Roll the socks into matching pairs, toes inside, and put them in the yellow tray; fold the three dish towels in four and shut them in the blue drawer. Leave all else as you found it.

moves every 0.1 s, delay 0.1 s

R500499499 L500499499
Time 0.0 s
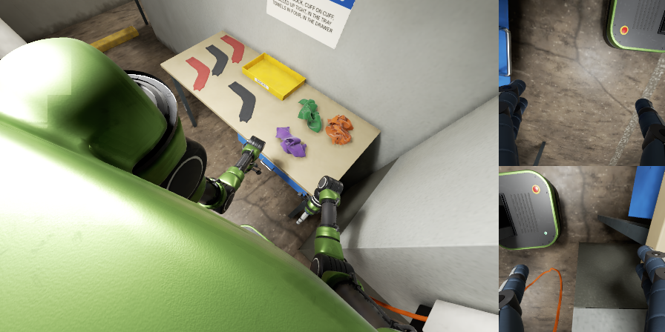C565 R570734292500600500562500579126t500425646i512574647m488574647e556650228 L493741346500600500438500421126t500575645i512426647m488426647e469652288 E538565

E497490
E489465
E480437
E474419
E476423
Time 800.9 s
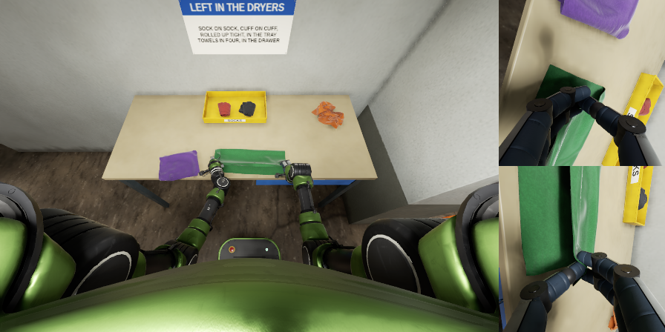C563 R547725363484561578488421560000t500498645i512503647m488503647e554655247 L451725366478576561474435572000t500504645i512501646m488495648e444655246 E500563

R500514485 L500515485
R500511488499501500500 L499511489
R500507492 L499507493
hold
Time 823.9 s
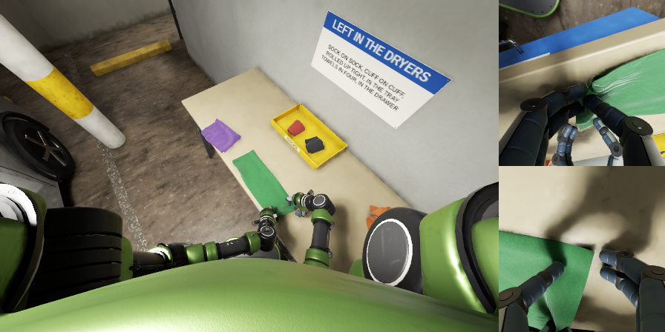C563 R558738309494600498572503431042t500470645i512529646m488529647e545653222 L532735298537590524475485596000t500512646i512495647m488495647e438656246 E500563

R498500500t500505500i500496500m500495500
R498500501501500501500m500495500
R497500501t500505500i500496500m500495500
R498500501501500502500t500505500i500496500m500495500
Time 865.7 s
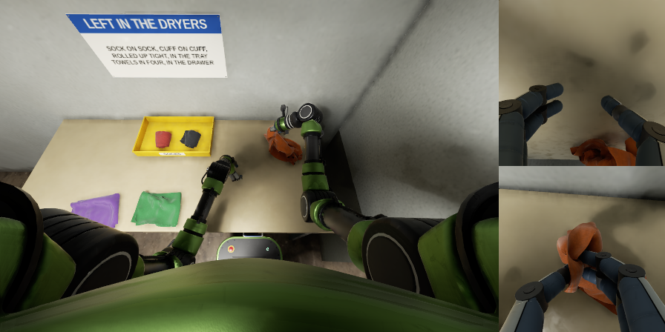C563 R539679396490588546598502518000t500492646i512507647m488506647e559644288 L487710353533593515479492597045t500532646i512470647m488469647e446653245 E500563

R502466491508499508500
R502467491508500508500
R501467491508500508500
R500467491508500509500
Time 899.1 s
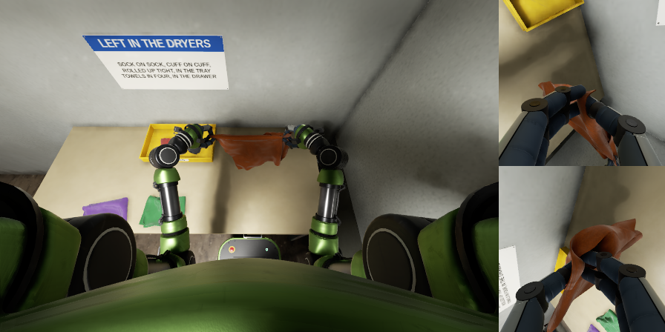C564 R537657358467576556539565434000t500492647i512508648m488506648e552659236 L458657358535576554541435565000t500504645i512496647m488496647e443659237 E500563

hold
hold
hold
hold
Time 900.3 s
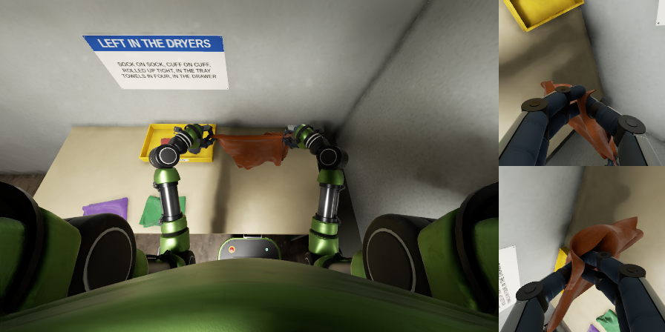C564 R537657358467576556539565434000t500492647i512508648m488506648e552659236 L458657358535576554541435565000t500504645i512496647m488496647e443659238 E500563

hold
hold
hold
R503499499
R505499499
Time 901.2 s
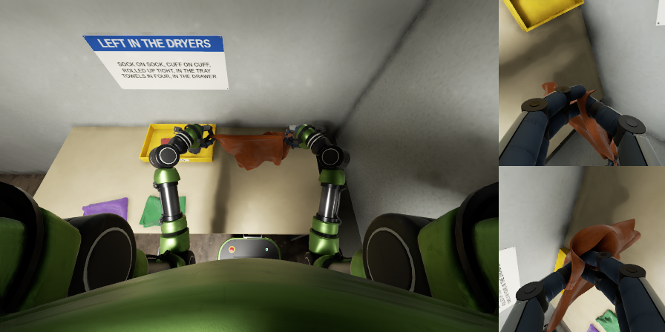C564 R539657358467576556539565434000t500492647i512508648m488506648e552659236 L458657358535576554541435565000t500504645i512496647m488496647e443659238 E500563

R509500499
R508500499
R509500499
R508499498
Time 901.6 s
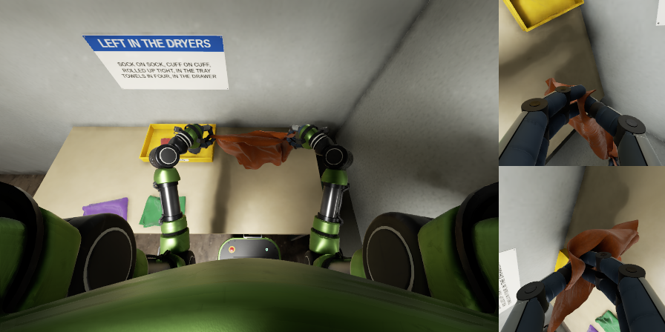C564 R541657358467576556539565434000t500492647i512508648m488506648e551659236 L458657358535576554541435565000t500504645i512496647m488496647e443659238 E500563

R508499499
R508499498
hold
hold
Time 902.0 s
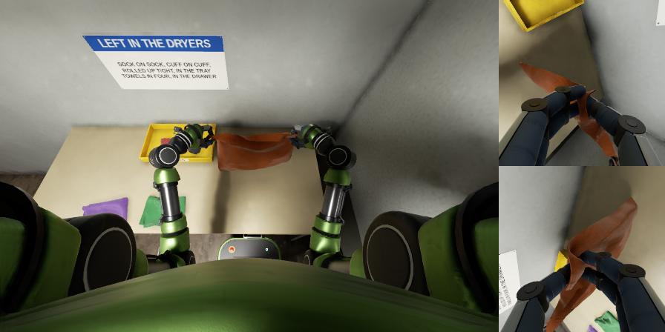C564 R544657357467576556539565434000t500492647i512508648m488506648e551659237 L458657358535576554541435565000t500504645i512496647m488496647e443659237 E500563

R501499499
hold
hold
hold
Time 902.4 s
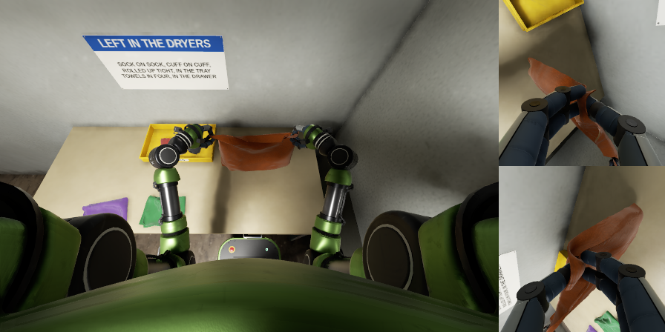C564 R545657357467576556539565434000t500492647i512508648m488506648e551659237 L458657358535576554541435565000t500504645i512496647m488496647e443659238 E500563

hold
hold
hold
hold
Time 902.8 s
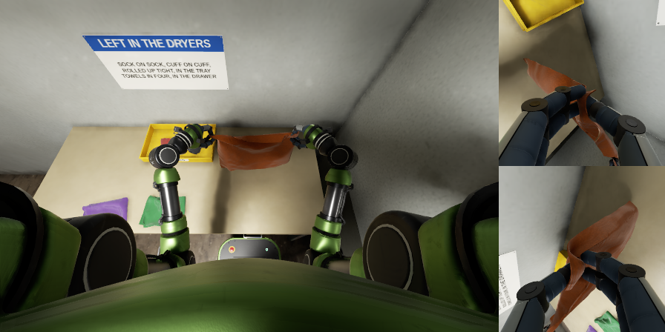C564 R545657357467576556539565434000t500492647i512508648m488506648e551659237 L458657358535576554541435565000t500504645i512496647m488496647e443659237 E500563

hold
hold
hold
hold
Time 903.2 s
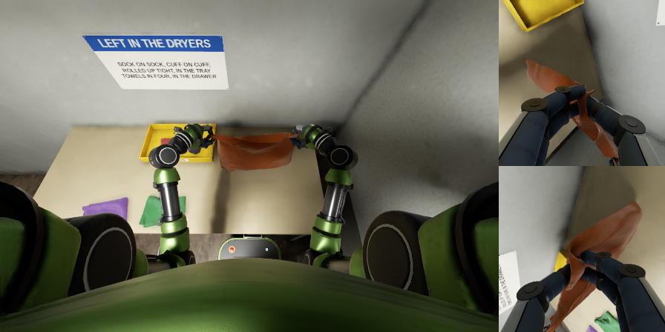C564 R545657357467576556539565434000t500492647i512508648m488506648e551659237 L458657358535576554541435565000t500504645i512496647m488496647e443659238 E500563

hold
hold
hold
hold
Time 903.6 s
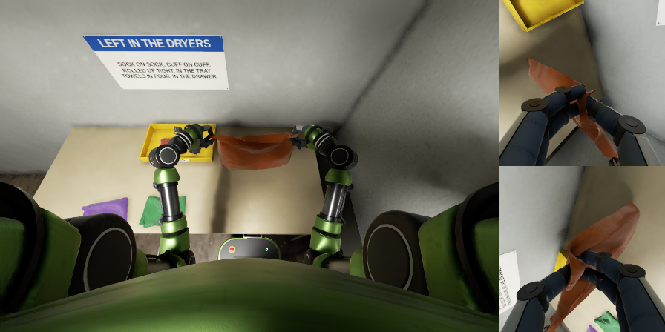C564 R545657357467576556539565434000t500492647i512508648m488506648e551659237 L458657358535576554541435565000t500504645i512496647m488496647e443659237 E500563

hold
hold
hold
hold
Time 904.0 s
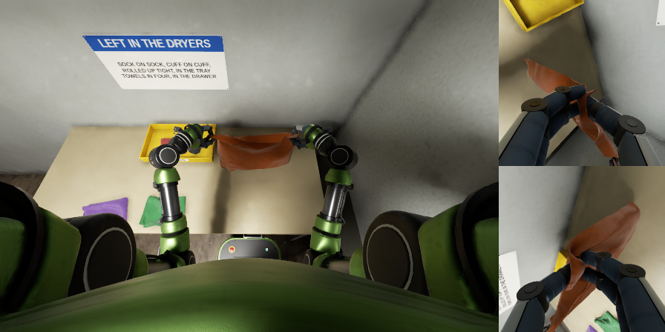C564 R545657357467576556539565434000t500492647i512508648m488506648e551659237 L458657358535576554541435565000t500504645i512496647m488496647e443659237 E500563

hold
hold
hold
hold
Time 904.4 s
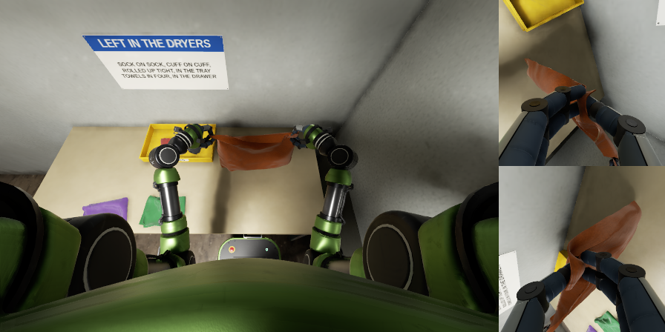C564 R545657357467576556539565434000t500492647i512508648m488506648e551659237 L458657358535576554541435565000t500504645i512496647m488496647e443659237 E500563

hold
hold
hold
hold
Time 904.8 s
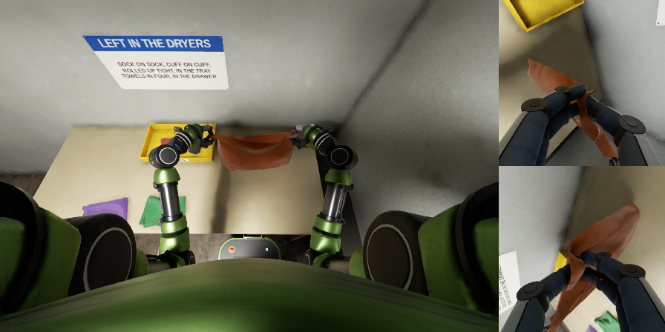C564 R545657357467576556539565434000t500492647i512508648m488506648e551659237 L458657358535576554541435565000t500504645i512496647m488496647e443659237 E500563

hold
hold
hold
hold
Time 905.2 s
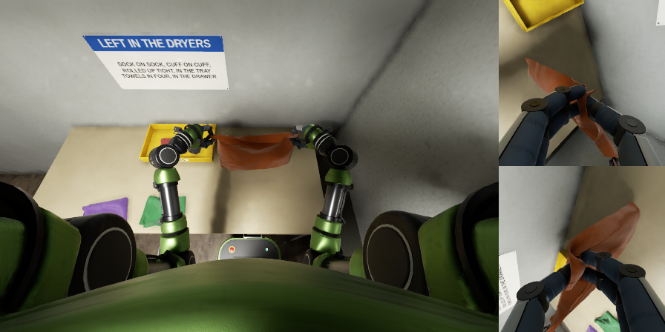C564 R545657357467576556539565434000t500492647i512508648m488506648e551659237 L458657358535576554541435565000t500504645i512496647m488496647e443659237 E500563

hold
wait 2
R500499499500501500500t500510495i500492496m500492496 L498499499500498500500
R500499499500503500500t500518490i500486493m500486493 L496499499500497500500
R500499498500505500500t500525485i500480490m500480490 L493499498500494500500
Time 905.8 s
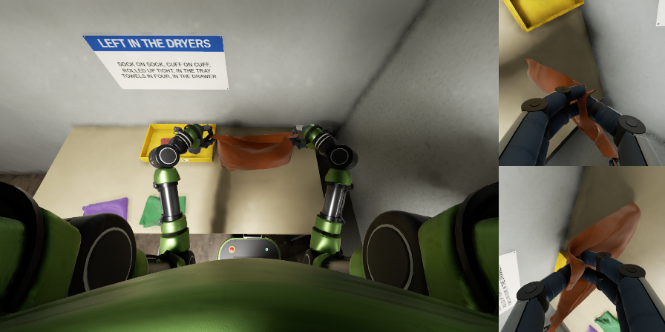C564 R545657357468576556539565434000t500493646i512507647m488506647e551659237 L458657358534576555540435565000t500504645i512496647m488496647e443659237 E500563

R500500498500507500500m500480490 L491499498500493500500
R501500498500509500500 L490499498500491501500
R501500498500509500500 L490499499500491501500
R501499499500508500500 L491500499500492501500
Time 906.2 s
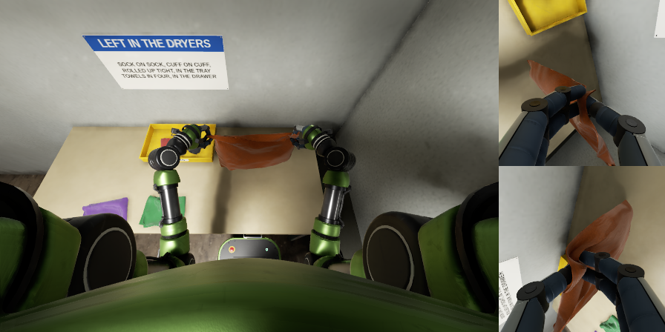C564 R545657357472576558534564431000t500494645i512505647m488505647e551659235 L455657358530577557535436568000t500504645i512496647m488496647e443659236 E500563

R501499499501506500500 L492500499500494500500
hold
hold
R500499499500501500500
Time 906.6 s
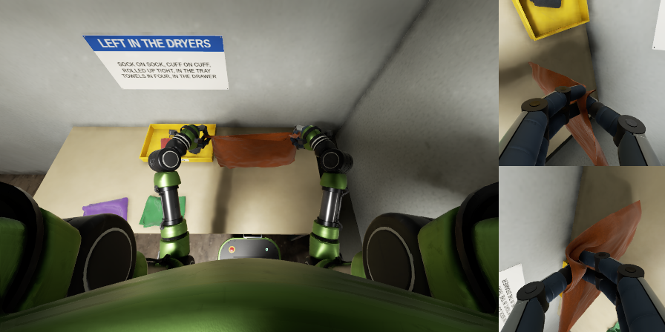C564 R545657357475576560529565430000t500494645i512505647m488505647e551658233 L453657359526577559531436570000t500504645i512496647m488496647e443658234 E500563

hold
hold
hold
hold
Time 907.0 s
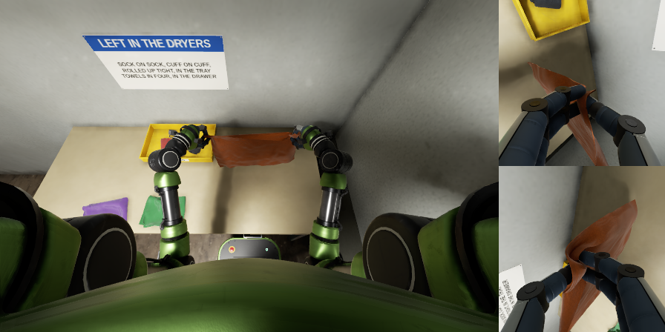C564 R545657357475576560529565429000t500494645i512505647m488505647e551658233 L453657359526577559531436570000t500504645i512496647m488496647e443658234 E500563

B497500500
B488500500
B476500500
B463500499
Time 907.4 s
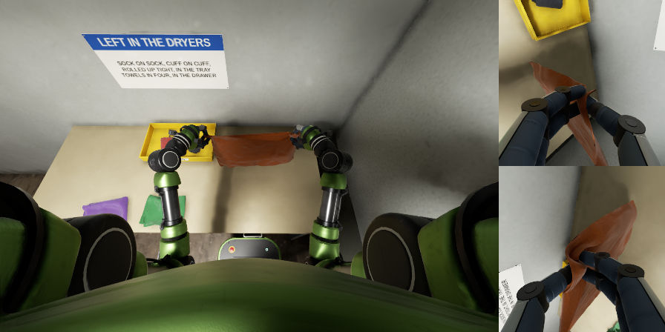C564 R545657356475577560529564429000t500494645i512505647m488505647e551658231 L453657357526577558531436571000t500504645i512496647m488496647e443658233 E500563

B452500499
R501497493 B443500499
B437500500
B433500499
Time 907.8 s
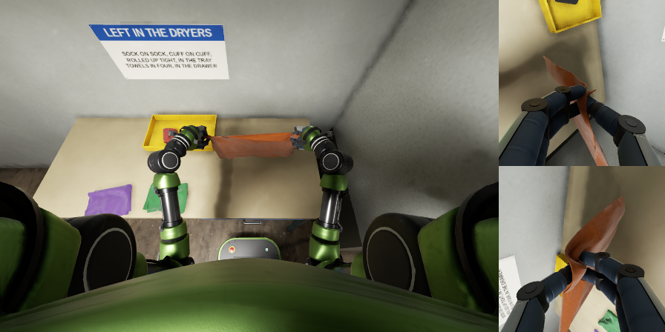C563 R546651356475576560529565430000t500494645i512505647m488505647e553653234 L454651356525577559530436571000t500504645i512496647m488496647e446653235 E500563

B432500499
B433500499
B436500499
B442500499
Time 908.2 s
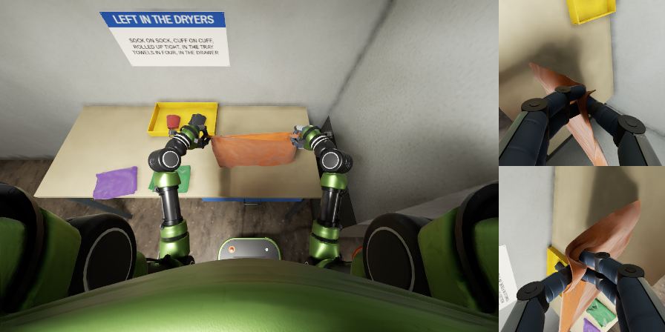C563 R548653357476576560528565429000t500494645i512505646m488505647e553655236 L456653359526577558531436570000t500504645i512496647m488496647e445655238 E500563

B449500500
B459500500
B470500500
B483500499
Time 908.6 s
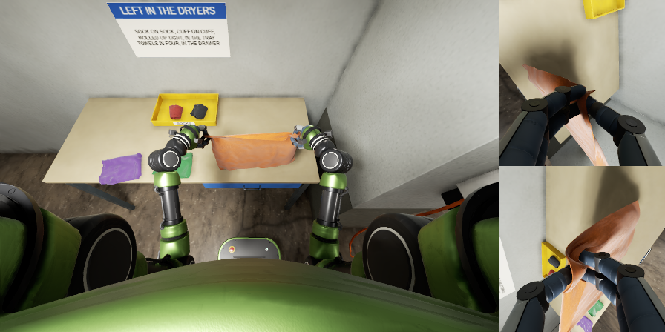C563 R548654360475576560530565430000t500494645i512505647m488505647e555656239 L455654360525576559530436570000t500504645i512496647m488496647e447656239 E500563

hold
hold
hold
hold
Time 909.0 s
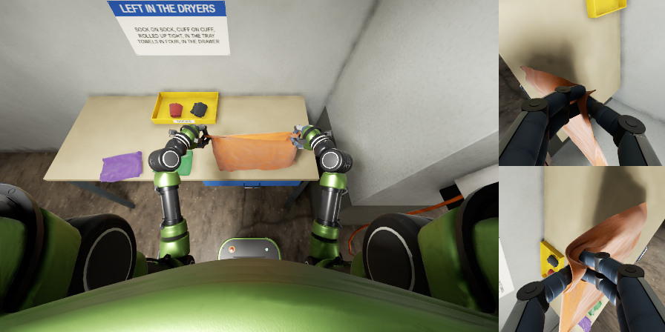C563 R547653363475576560530565430000t500494645i512505646m488505647e555655238 L455654362525577559530436571000t500504645i512496647m488496647e447655238 E500563

hold
hold
hold
hold
